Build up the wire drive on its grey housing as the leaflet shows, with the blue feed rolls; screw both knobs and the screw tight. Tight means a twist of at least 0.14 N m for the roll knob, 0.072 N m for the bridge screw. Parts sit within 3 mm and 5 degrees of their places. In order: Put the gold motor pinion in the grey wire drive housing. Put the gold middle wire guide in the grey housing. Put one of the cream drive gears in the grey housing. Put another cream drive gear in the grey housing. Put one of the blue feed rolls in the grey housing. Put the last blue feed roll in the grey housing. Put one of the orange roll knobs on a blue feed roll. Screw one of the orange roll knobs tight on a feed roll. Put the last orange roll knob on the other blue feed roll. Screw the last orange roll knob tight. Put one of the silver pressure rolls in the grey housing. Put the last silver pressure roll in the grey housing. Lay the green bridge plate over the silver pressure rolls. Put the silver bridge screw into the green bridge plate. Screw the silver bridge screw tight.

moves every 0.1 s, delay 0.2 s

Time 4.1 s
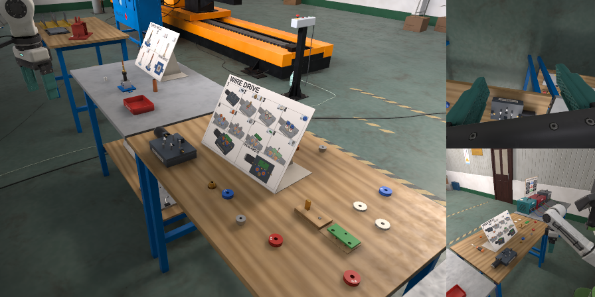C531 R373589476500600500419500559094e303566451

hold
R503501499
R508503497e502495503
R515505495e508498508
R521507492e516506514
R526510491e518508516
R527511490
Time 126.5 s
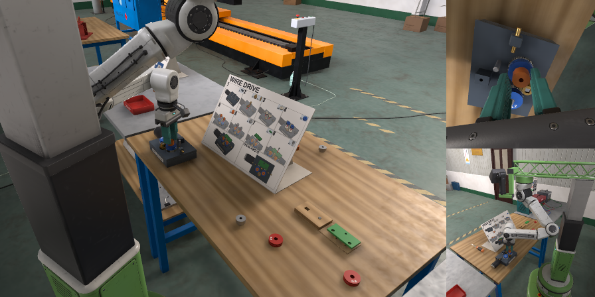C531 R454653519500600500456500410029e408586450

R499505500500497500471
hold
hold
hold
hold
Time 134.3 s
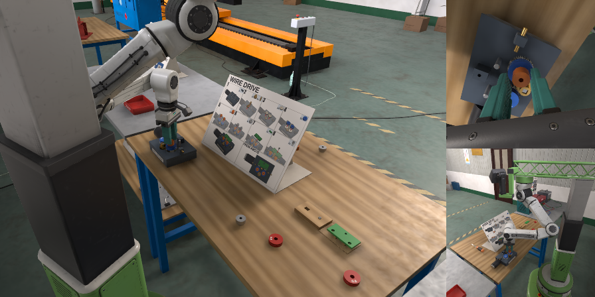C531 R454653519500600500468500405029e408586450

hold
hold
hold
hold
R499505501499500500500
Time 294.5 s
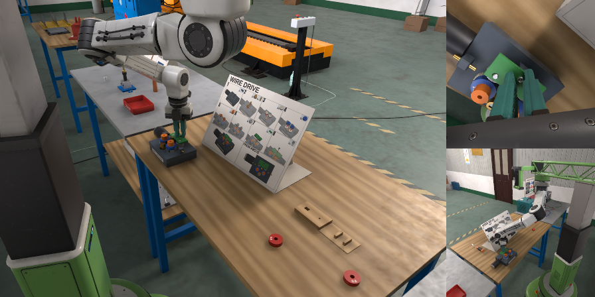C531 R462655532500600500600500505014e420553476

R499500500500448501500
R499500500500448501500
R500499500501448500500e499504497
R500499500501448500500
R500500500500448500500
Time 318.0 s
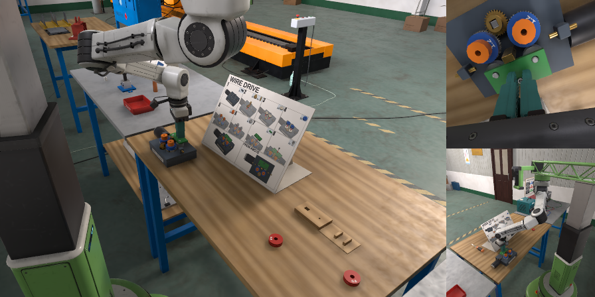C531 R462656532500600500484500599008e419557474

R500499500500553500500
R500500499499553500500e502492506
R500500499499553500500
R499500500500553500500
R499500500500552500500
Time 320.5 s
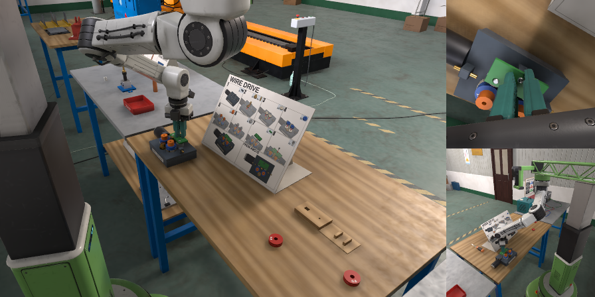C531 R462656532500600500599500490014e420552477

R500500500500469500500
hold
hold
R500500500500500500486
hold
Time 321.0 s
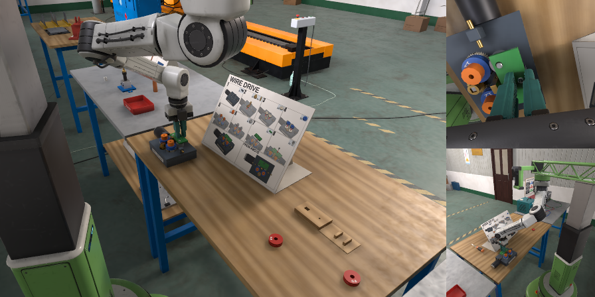C531 R462656532500600500590500544014e420553476

hold
hold
hold
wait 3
R500499499500519500500
R500499499500538500500e500494502
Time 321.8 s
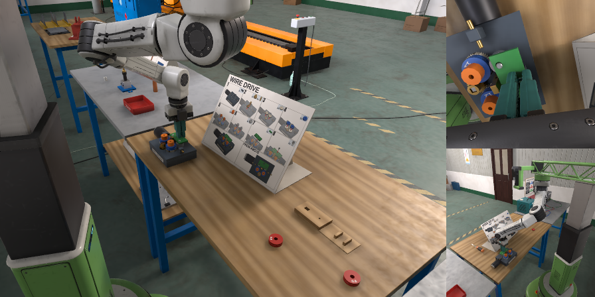C531 R462656532500600500590500544008e420553476

R500499500500541500500
R499499500500536500500
R500499500500530500500
R500499500500524500500
R500500500500514500500
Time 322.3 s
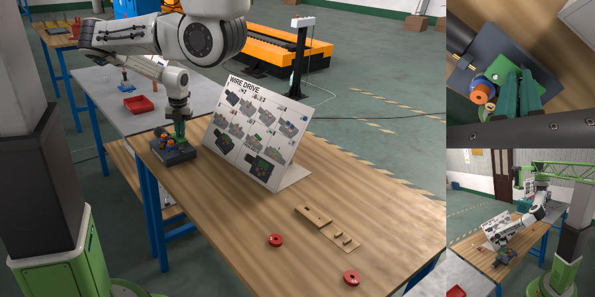C531 R462656532500600500598500481008e420552477

hold
hold
R500500500500500500515
R500500500500500500506
hold
hold
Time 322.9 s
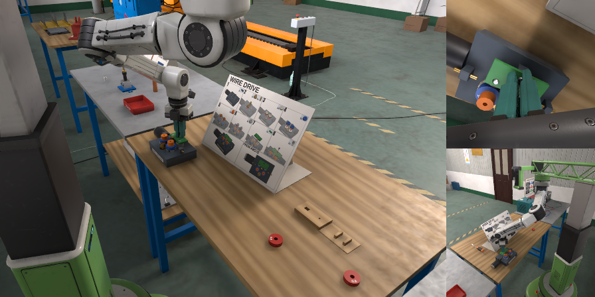C531 R462656532500600500595500469011e420551477

hold
hold
hold
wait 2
R499494500
R499486500500500500540e499486502
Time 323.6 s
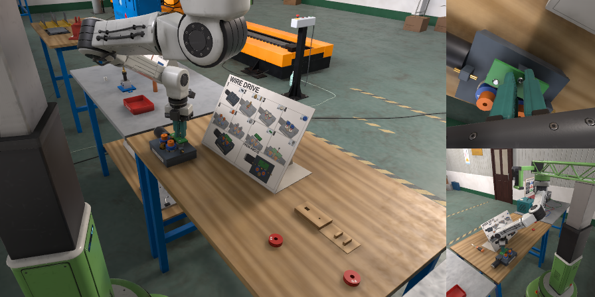C531 R462656532500600500595500469014e420551477

R498476501500500500540e497481500
R497469502500500501540
R495464503500500500540
R492462506500500500540
R491468506500500500540
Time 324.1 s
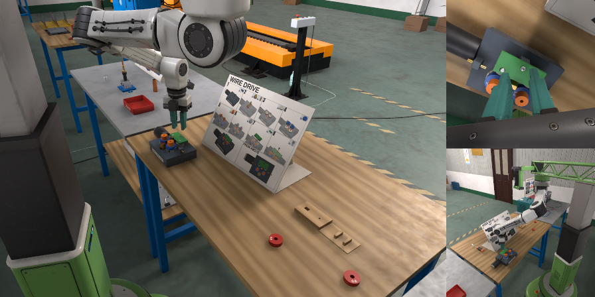C531 R460643533500600500595500469035e418542476

R493475505499500500540
R495484503499500500540
R496491502500500500540
hold
hold
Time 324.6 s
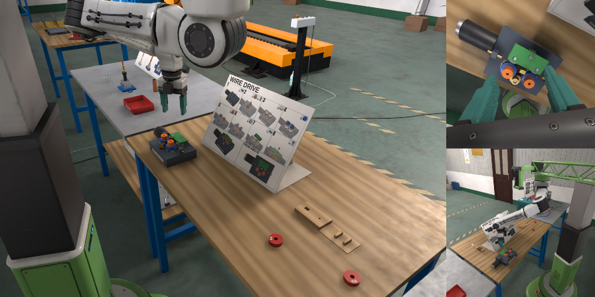C531 R457631535500600500595500469072e417535473

hold
hold
hold
hold
hold
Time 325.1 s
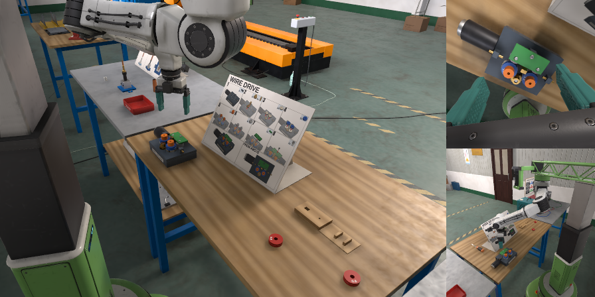C531 R457631536500600500595500469094e417535473

hold
hold
hold
hold
hold
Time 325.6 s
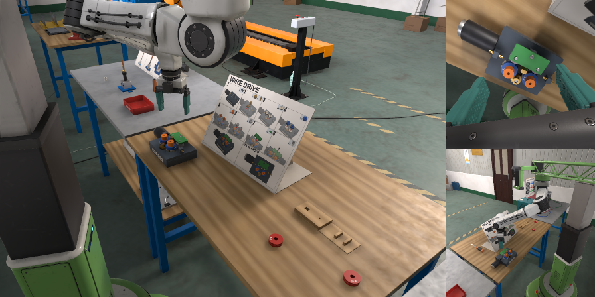C531 R457631536500600500595500469094e417535473

done
